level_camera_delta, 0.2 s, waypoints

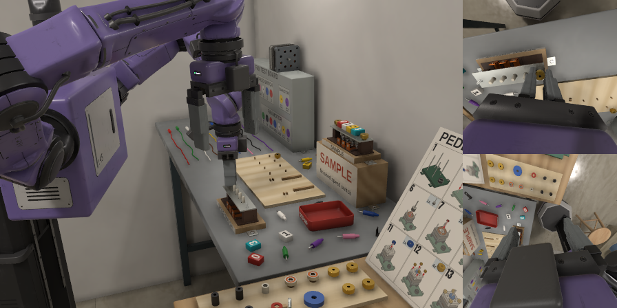R -20 232 722, 1 100 0, -77 0 -64, 94. L -30 473 1088, 0 100 0, 6 0 100, 19. Base. Camera 545, -2 35 94, 100 6 0

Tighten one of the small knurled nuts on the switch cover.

R499500500 L499500500500566499490 B500500500
